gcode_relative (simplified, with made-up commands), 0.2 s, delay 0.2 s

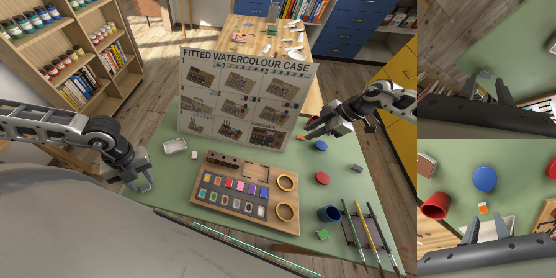R 550 -206 53, -3 38 -93, -100 -7 0, 32. L 181 270 40, -14 -15 -98, 72 -69 0, 42. Base. Head 20 56. Camera 107 24 509, 53 19 -83, 34 -94 0

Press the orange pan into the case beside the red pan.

T1 G91 G1 X0.3 Y-0.1 Z-1.7
